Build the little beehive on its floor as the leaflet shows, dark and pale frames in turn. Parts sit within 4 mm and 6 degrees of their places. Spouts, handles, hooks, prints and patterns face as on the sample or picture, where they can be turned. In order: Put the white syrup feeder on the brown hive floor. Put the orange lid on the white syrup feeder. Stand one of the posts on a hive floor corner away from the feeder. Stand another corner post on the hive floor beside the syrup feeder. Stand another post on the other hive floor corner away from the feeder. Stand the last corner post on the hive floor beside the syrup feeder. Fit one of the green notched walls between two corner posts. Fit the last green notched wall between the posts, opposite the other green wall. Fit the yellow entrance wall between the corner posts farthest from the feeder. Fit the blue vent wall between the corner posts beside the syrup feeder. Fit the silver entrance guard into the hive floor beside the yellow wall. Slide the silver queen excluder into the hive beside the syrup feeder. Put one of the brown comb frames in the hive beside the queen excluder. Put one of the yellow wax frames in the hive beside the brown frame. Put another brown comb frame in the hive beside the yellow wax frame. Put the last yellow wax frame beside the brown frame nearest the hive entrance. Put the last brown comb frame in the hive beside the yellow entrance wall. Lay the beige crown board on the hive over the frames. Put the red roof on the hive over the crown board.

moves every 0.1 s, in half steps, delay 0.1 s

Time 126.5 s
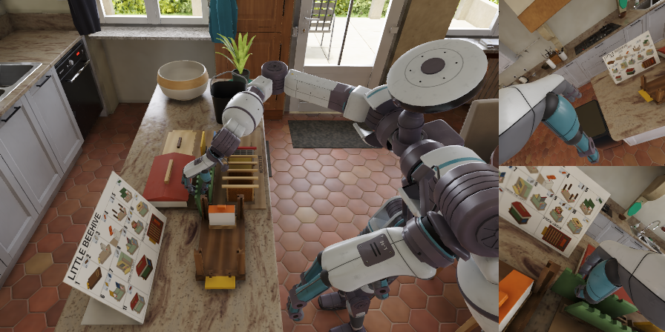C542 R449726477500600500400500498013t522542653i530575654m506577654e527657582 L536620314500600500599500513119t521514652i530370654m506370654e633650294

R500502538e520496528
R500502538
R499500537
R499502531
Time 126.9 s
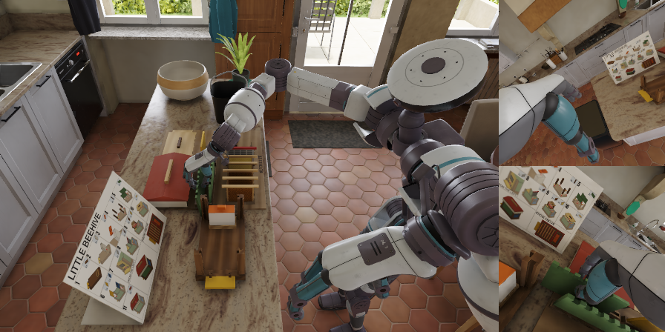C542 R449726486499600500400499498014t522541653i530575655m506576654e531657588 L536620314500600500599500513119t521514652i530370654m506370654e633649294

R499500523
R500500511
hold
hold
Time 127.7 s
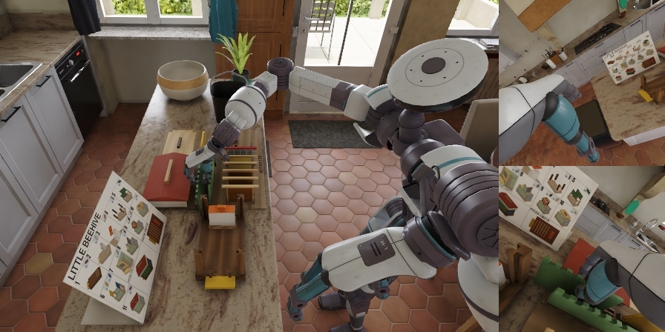C542 R449727490500600500400500498015t522540653i530575655m506576654e534657591 L536620314500600500599500513119t521514652i530370654m506370654e633650294

Ri500495500m500495500
Rt500503500i500494500m500495500
R500500500t500503500i500494500m500495500
Rt500499500i500500499m500495500
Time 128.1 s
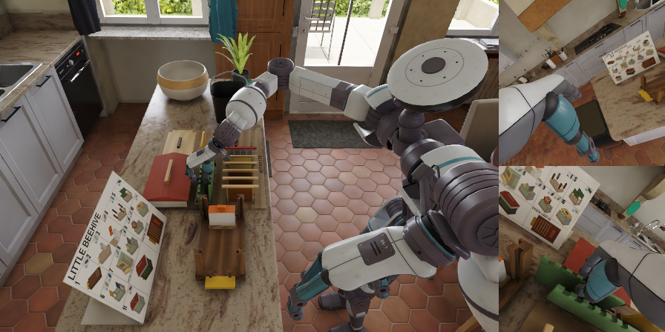C542 R450728491500600500400499496006t522544653i530570655m506571654e534658592 L536620314500600500599500513119t521514652i530370654m506370654e633649294

Rt500503499i500497498m500500499
Rt501510497i500494498m500499499
Rt501516495i500490497m500498498
Rt501516495m501496498
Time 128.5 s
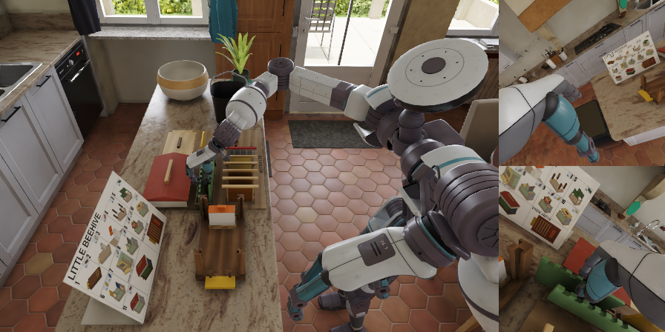C542 R450728491500600500400500496005t522543653i530568654m506569654e534658592 L536620314500600500599500513119t521514652i530370654m506370654e633650294

R500498500i499489496m501495498
R500490500
R500478500
R500464500t502515495
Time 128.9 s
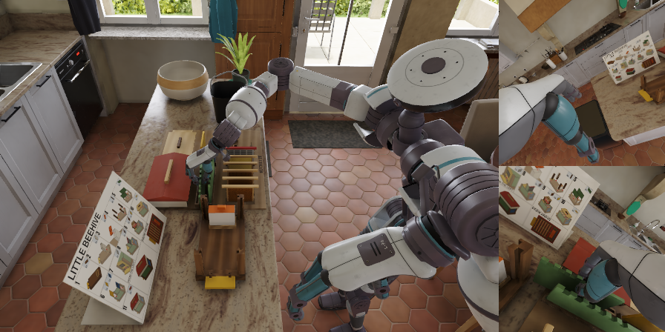C542 R450727491500600500400500496003t521544653i530567655m506569654e535658592 L536620314500600500599500513119t521514652i530370654m506370654e633650294

R500454500e501474501
R500436497e501466499
R500418497e503464500
R499400493e500458494
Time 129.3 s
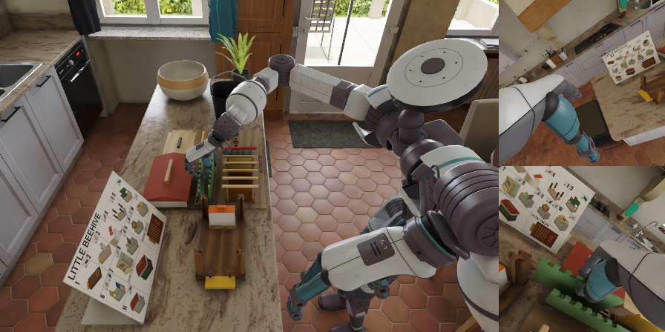C542 R450718491500600500400500496003t521545653i530567655m506569654e535653592 L536620314500600500599500513119t521514652i530370654m506370654e633650294

R502398490e496456487
R501396480e495456486
R502404476e491456478
R504426472503502500500
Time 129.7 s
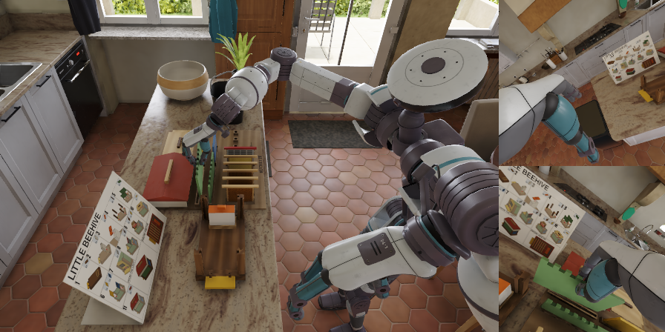C542 R450695488499600499400499496003t521545653i530567655m506569654e534643590 L536620314500600500599500513119t521514652i530370654m506370654e633650294

R501432466
R503448459
R505460452
R508476441e475476452
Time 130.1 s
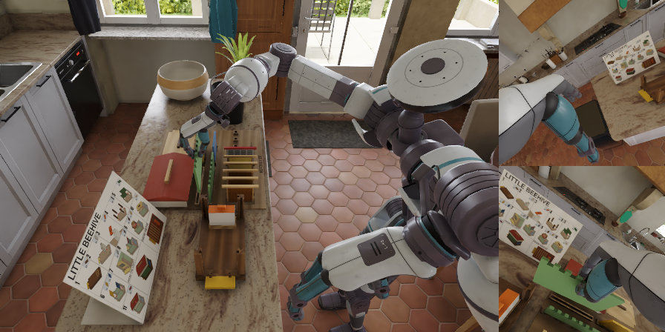C542 R450684482499600500400499497003t521545653i530567655m506569654e532638585 L536620314500600500599500513119t521514652i530370654m506370654e633650294

R507488428501502501500e471478445
R509498410e465482432
R513506393e458486416
R513506382501500501500e457488406
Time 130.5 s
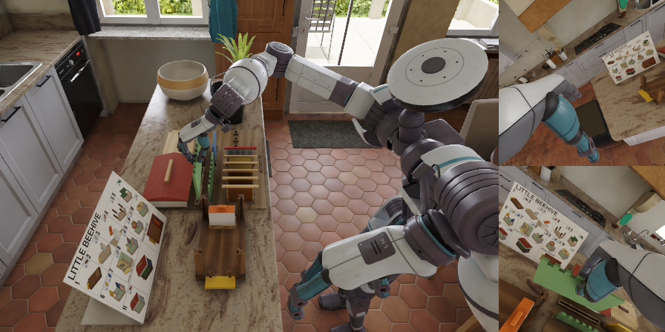C542 R452680468499600501400499498003t521545653i530567655m506569654e526634574 L536620314500600500599500513119t521514652i530370654m506370654e633650294

R512504380503502503500e459490399
R515508383e462492394
R514512386e469492398
R512518401e477496413
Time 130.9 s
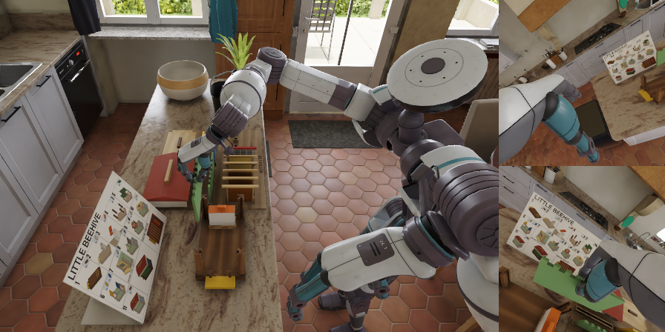C542 R455682444498600502400498499003t521545653i530567655m506569654e518632554 L536620314500600500599500513119t521514652i530370654m506370654e633650294

R509524424
R505526455
R504526480
R500514497
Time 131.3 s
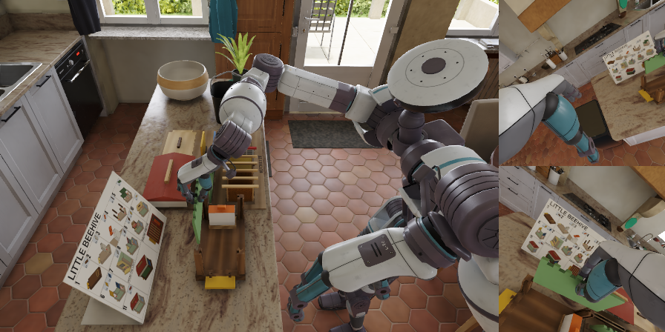C542 R457687427498600503400498499003t521545653i530567655m506569654e514633538 L536620314500600500599500513119t521514652i530370654m506370654e633650294

R501504501
hold
hold
R501500499501504504500
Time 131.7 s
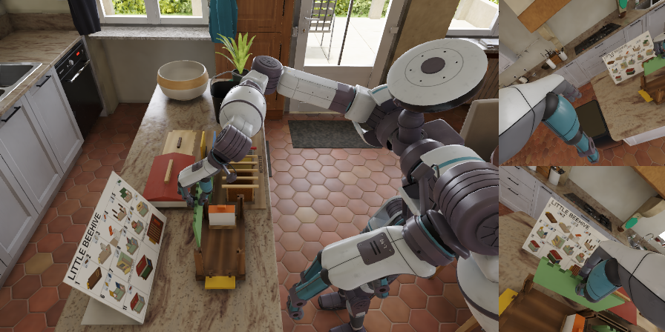C542 R457688427498600502400498499003t521545653i530567655m506569654e514634539 L536620314500600500599500513119t521514652i530370654m506370654e633650294

R503500500500506508500
R503502500
Rt503515495i500490496
R499504501
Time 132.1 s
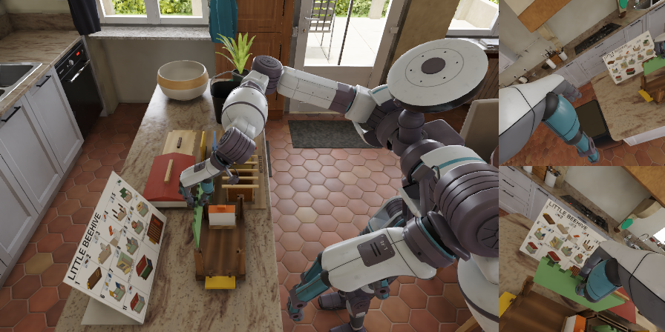C542 R457688427494600502400494502003t521545653i530567655m506569654e514634538 L536620314500600500599500513119t521514652i530370654m506370654e633650294

R500506500
R500512500
R501512499
R499510496
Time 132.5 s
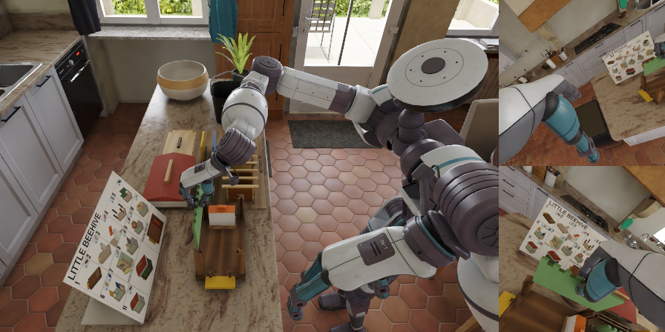C542 R457690427494600502400494502003t522545653i530567655m506569654e514634538 L536620314500600500599500513119t521514652i530370654m506370654e633650294

R500504492
R500506494
R500508500497500500500
R500508506494500500500
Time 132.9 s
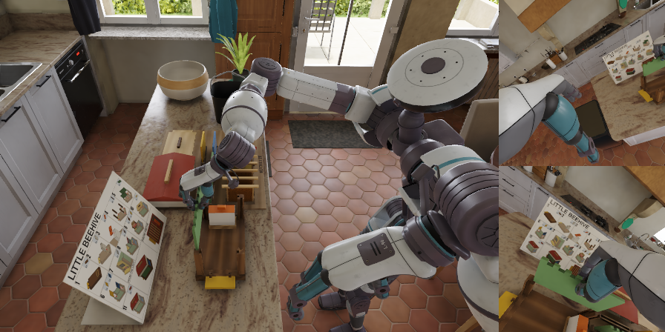C542 R457692426494600502400494502003t522545653i530567655m506569654e513635537 L536620314500600500599500513119t521514652i530370654m506370654e633650294

R501506510
R501504507497500500500
hold
hold
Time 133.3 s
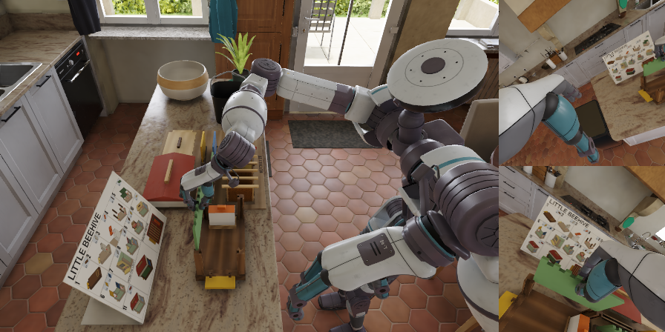C542 R457693427494600499400494502003t522545653i530567655m506569654e513637540 L536620314500600500599500513119t521514652i530370654m506370654e633650294

hold
R500508500
R500520500e499504499
R499540501e497512500
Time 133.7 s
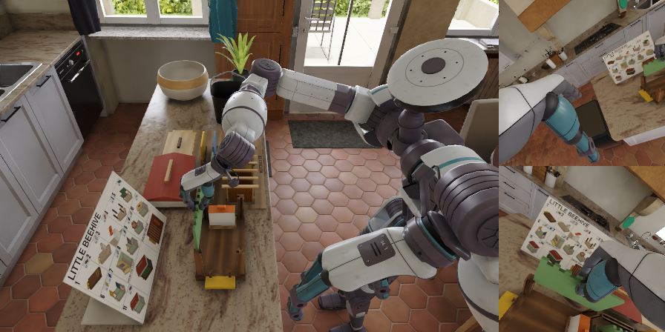C542 R457694427494600499400494502003t522545653i530567655m506569654e513638540 L536620314500600500599500513119t521514652i530370654m506370654e633650294

R500554500e496522498
R500566500e494532500
R500568500e494534497
R500570500e494536497
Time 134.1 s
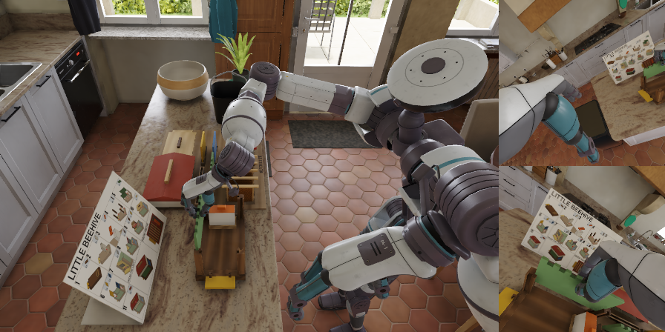C542 R457704427494600499400494502003t522545653i530567655m506569654e512642540 L536620314500600500599500513119t521514652i530370654m506370654e633650294

R500566500e494534497
R500558500
R500546500501500499500
R499526499
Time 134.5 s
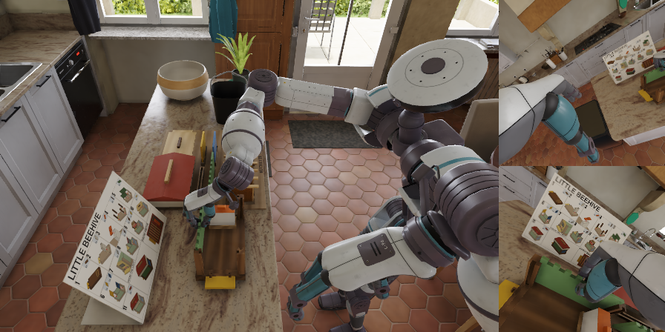C542 R457719427494600499400494502003t522545653i530567655m506569654e511650539 L536620314500600500599500513119t521514652i530370654m506370654e633650294

R500518500
R501510501
hold
hold
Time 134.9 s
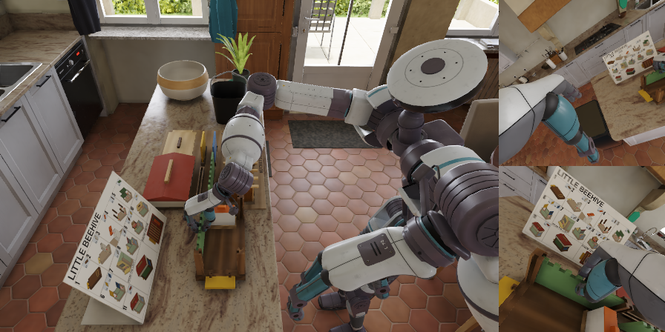C542 R457722427495600500400495502003t522545653i530567655m506569654e511651539 L536620314500600500599500513119t521514652i530370654m506370654e633650294

R499502501
Rt502511497i499493498m500496498
Rt501504499i500498499m500499499
Rt500499500i500501500m500501500
R499500501
Rt500499500m500501500
Ri500501500m500501500
R500498500t500497500i500503500m500503500
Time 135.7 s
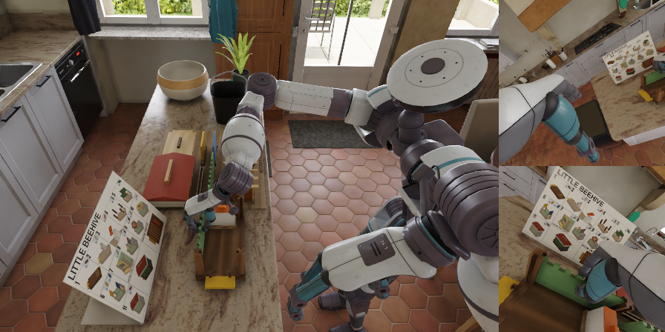C542 R457722427495600500400495502007t522542653i530569655m506570654e511651539 L536620314500600500599500513119t521514652i530370654m506370654e633650294

R500496500t500493500i500509500m500507500
R500492500t500491500i500510500m500509500
R500480500t500495500
R500468500t500499500e503478503
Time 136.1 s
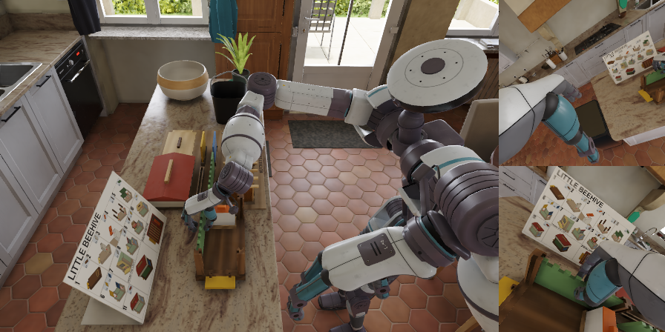C542 R457721427495600500400495502023t522535653i530578655m506578654e511651539 L536620314500600500599500513119t521514652i530370654m506370654e633650294

R501456501e504472504
R501454507e507472510
R502460526
R502472550
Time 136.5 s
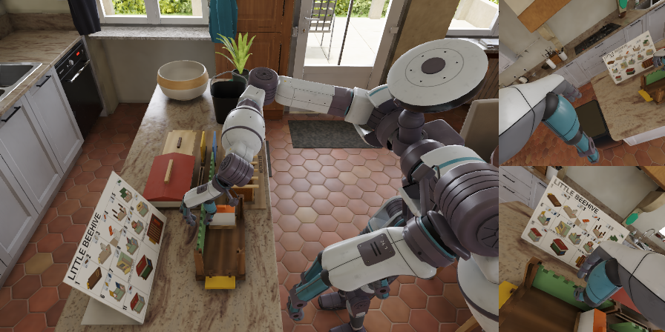C542 R457711429494600500400494502024t522535653i530580655m506580654e512645541 L536620314500600500599500513119t521514652i530370654m506370654e634649294

R502486579
R502486602500498497500t500502500i499498500m500499500e529492596
R502490615e537492605
R504492616500498497500t500507499i500495499m500498500e542496605
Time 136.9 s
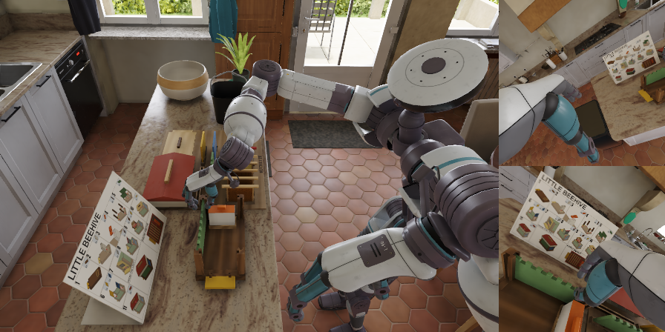C542 R458708445495600500400495501023t522536653i530579655m506580654e516645554 L536620314500600500599500513119t521514652i530370654m506370654e634649294

R504496616t499500500i500499500m499500500e547502604
R504498616500500497500t500505499i500497499m500498500e550504598
R504502616502500496500t500499500i500501500m500499500e554506597
R504500616502498496500e559508593
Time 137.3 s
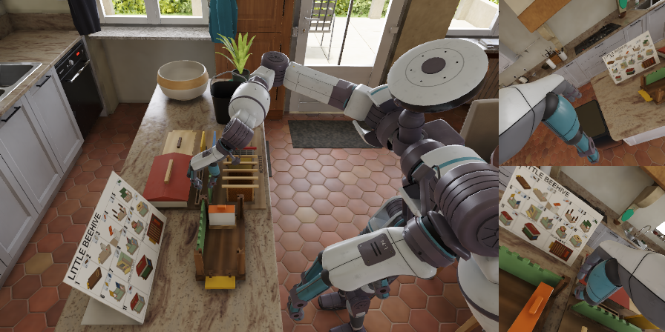C542 R458708469496600500400496500016t522540653i530576654m506578654e525645575 L536620314500600500599500513119t521514652i530370654m506370654e633650294

R502504615500498497500e562508587
R504508611
R503514601500500497500i500501500
R504520586
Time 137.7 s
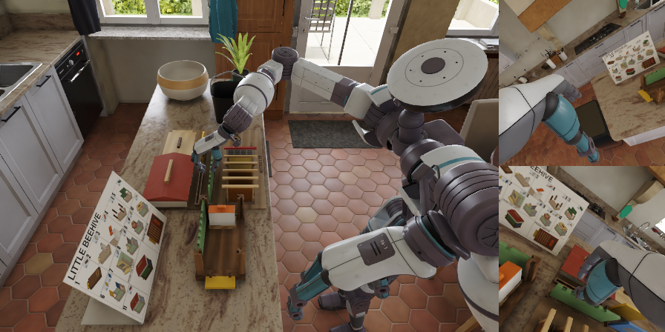C542 R459709492498600500400498499018t522539653i530577654m506578654e537646594 L536620314500600500599500513119t521514652i530370654m506370654e633650294

R500526565e539514543
R500532547e528512531
R499532525e514510515
R501528510
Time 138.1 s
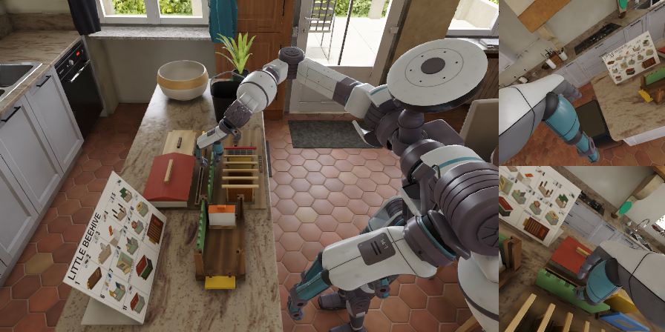C542 R459714504499600500400499499019t522539653i530578654m506578654e546650604 L536620314500600500599500513119t521514652i530370654m506370654e633650294

R499514501
R500508500
hold
hold
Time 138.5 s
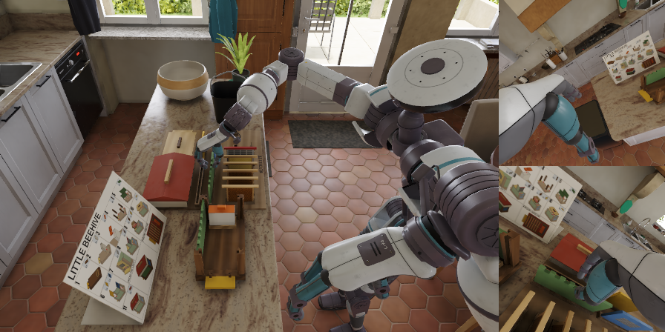C542 R459717505499600500400499499019t522539653i530578654m506578654e546651604 L536620314500600500599500513119t521514652i530370654m506370654e633650294

R500510500
R500522500i500499500m500499500
R500538500t500503500i500496500m500495500
R499544501499498499500
R501542501i500496500m500495500
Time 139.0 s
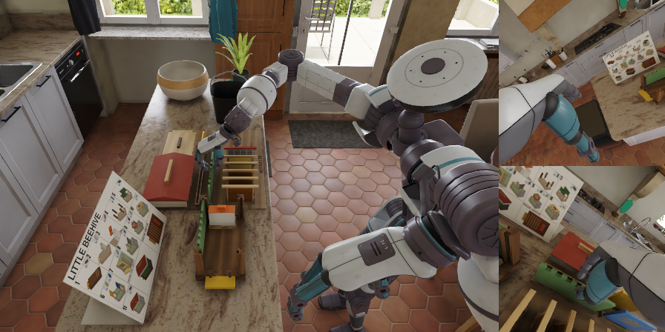C542 R459723505499600500400499499015t522540653i530576654m506575654e546654604 L536620314500600500599500513119t521514652i530370654m506370654e633650294

R500526503500500500500t500503500i500496500m500495500
R501514499i500496500m500495500
R501506499t500503500i500495500m500495500
Rt500498500i500495500m500499500
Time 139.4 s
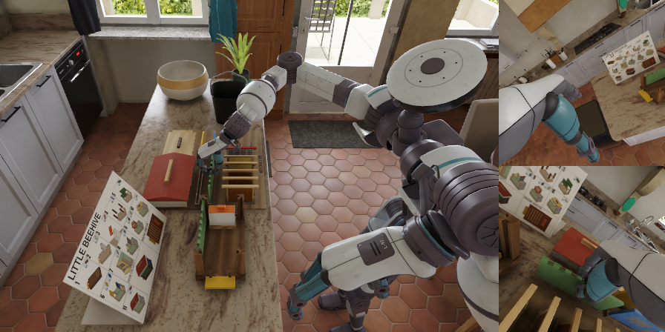C542 R459728505499600500400499499007t522543653i530571655m506569655e546656604 L536620314500600500599500513119t521514652i530370654m506370654e633650294

R500502500i500495500
Rt500502499i500499499m500498499
Rt500509499i500496498m500496499
R500498500t501514497i500493497m500495498
